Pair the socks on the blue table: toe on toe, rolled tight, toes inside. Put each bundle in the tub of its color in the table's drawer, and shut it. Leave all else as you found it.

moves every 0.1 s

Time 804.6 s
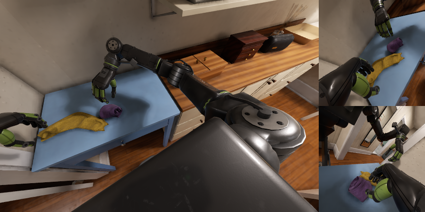C557 R445602326488597478453475415028t515525624i521569626m504568625r488569622l472570610e525577336 L399590280500600500496500400054t515487625i521418626m504419626r487418622l472415610e382578190

R536502506501525497500e564509509 L528507525500507500500t500524500m500476500r500479499l500480494
R540502506501527497500 L531508527500507501500i500487499r500485499l500488495
R538502505501528498500 L530508526500507501500i500495499
R537502505501527498500 L529509525500507500500
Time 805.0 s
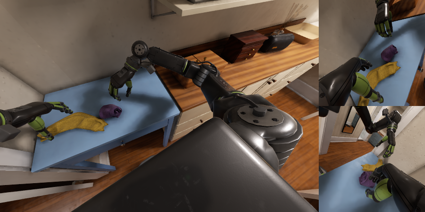C557 R459602328485598485425478438028t515525624i521569626m504568625r488569622l472570610e553579338 L410593290500600500487500401092t515507624i521400626m504399626r487399622l472399604e382584207

R537502505501527497500 L529509526500507500500
R537502505501527497500 L529509526500507500500
R537502505501527497500 L529508526501508500500
R536502504501527497500 L529508525501508500500
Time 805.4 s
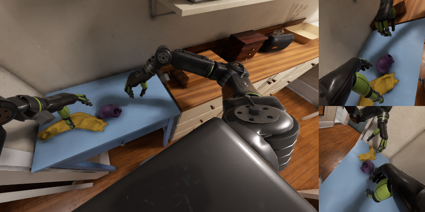C557 R477603331485599494404484478028t515525624i521569626m504568625r488569622l472570610e577576333 L424597303500600500474500403093t515507624i521399625m504399626r487399621l472399604e386589223

R536502504501527497500 L529509525500507500500
R536502505501527497500 L529509526500507500500
R536502505501527497500 L529509526501507500500
R536502505501527497500 L528509525501507500500
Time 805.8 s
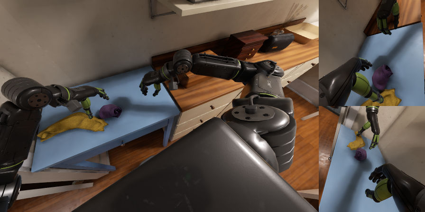C557 R493604334488599502403488519028t515525624i521569626m504568625r488569622l472570610e596567324 L437601315500600499464499407093t515507624i521399625m504399626r487399621l472399604e393591237

R527502503500521498500 L522506519501505500500
R512501501500510499500 L510503509
hold
hold
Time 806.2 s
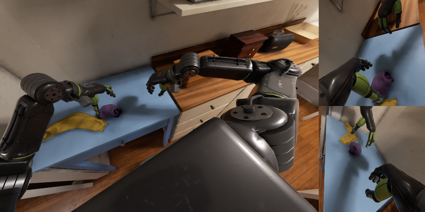C557 R498604335490599504406489533028t515525624i521569626m504568625r488569622l472570610e602563320 L441602319500600500461500408093t515507624i521399625m504399626r487399621l472399604e396591242

L500501498500500500500
hold
L500503499
L499516499
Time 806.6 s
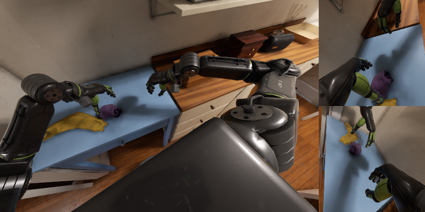C557 R498604335490599504406489533028t515525624i521569626m504568625r488569622l472570610e602563320 L441603319500600500461500408093t515507624i521399625m504399626r487399621l472399604e396592242

L499531499
L500535499
L500533499
L500529499
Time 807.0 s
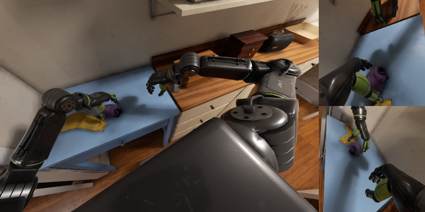C557 R498604335490599504406489533028t515525624i521569626m504568625r488569622l472570610e602563320 L441617319500600500461500408093t515507624i521399625m504399626r487399621l472399604e398598237

L500525499
L500516499
hold
hold
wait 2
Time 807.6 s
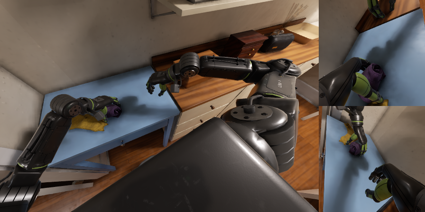C557 R498604335490599504406489533028t515525624i521569626m504568625r488569622l472570610e602563320 L441622319500600500461500408093t515507624i521399625m504399626r487399621l472399604e399600234

Lt500494500i500506500m500505500r500506500
Lt500488500i500512500m500511500r500512500l501505503
Li500512500m500511500r500512500
Lt500490500i500511500m500511500r500512500l500506503
